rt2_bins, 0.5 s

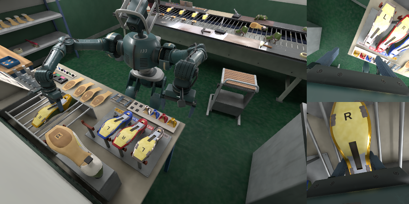R 612 -297 942, 15 0 -99, -17 -99 -3, 63. L 535 393 1126, 0 0 -100, 0 -100 0, 110. Base. Camera 969 433 1620, -65 -22 -72, -35 94 3

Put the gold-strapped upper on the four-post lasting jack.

0 128 128 135 131 123 128 134 128 128 128 128 128 128 0 128 128 128
